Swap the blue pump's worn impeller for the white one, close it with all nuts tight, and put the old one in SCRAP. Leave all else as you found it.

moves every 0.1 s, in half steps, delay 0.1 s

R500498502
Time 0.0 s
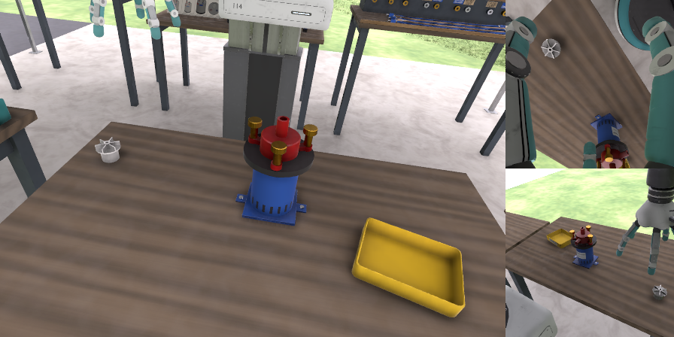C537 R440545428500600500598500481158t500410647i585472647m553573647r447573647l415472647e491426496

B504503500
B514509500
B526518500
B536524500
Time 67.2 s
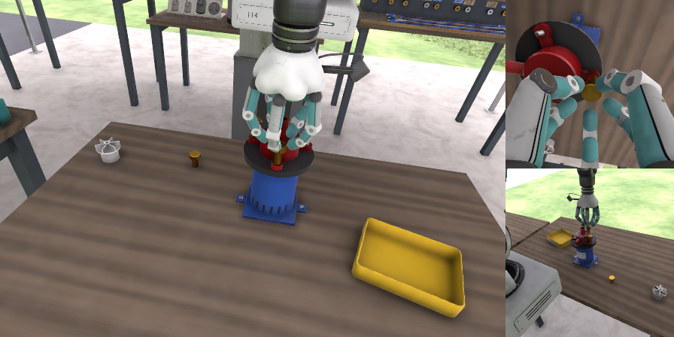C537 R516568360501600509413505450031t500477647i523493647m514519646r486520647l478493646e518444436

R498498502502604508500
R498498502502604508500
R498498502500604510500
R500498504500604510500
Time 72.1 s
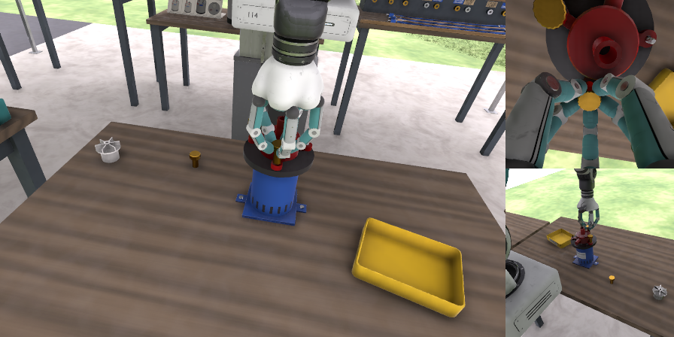C537 R516572359501600508573505432020t500481647i518495647m511514645r490515645l483493646e518445434

R496496504502394490500
R498496504502394490500
R498496504500394490500
R498496504500394490500
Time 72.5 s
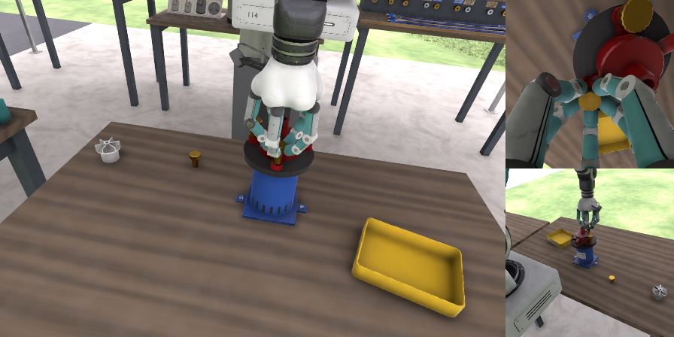C537 R516572359501600508599497516020t500481646i518495647m511514646r491515646l483494646e518445434

R498496504500396492500
R498496502500398492500
R498496502500398492500m486480485r511479486l524510484
R498496502500398492500
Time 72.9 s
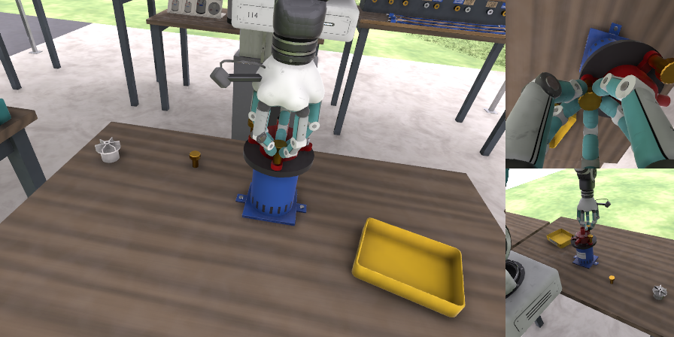C537 R516572359501600508559493580020t500482646i517495647m511514646r490515646l483494646e518445434

R498496502500424494500
R498496502502466496500
hold
R498496502500500500500
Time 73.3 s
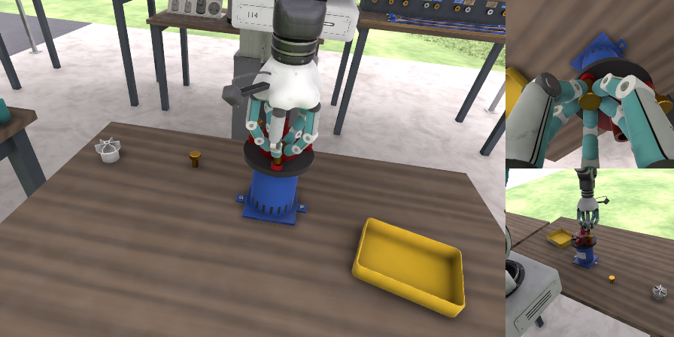C537 R516572359501600509528491596021t500482646i517495647m511514646r490516646l483494646e518446434

hold
Rt500518490i473506481m486481486l523509485
Rt500509496i486502492m493490494r506489494l512504494
R498492504t500499500i499500500m500499500r500499500l501500500
R498484504500506500500i500499500m501500500r500501500l499500500
